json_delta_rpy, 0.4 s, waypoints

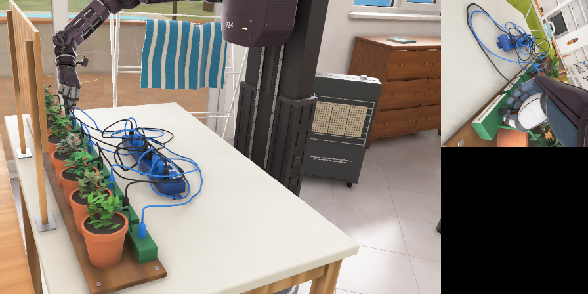R 475 -369 76, 29 -2 -96, 6 100 0, 16, tips 13 26 104, 20 54 105, 5 54 105, -8 34 54, -18 33 49. Base. Camera 1027 878 536, -65 -65 -40, -73 68 9

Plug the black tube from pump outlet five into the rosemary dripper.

{"arm": {"position": {"x": -1.4, "y": 0.4, "z": 7.0}, "grip": 0.23, "thumb": {"thumb_x": -0.4, "thumb_y": -2.5, "thumb_z": 0.7}, "index": {"index_x": 0.0, "index_y": 1.0, "index_z": 0.0}, "middle": {"middle_x": 0.3, "middle_y": 1.9, "middle_z": 0.3}, "ring": {"ring_x": -0.1, "ring_y": 0.2, "ring_z": 0.7}, "little": {"little_x": 0.2, "little_y": 0.1, "little_z": 1.0}}, "base": {"forward": -0.1, "left": 0.0, "turn_left": 0.0}}
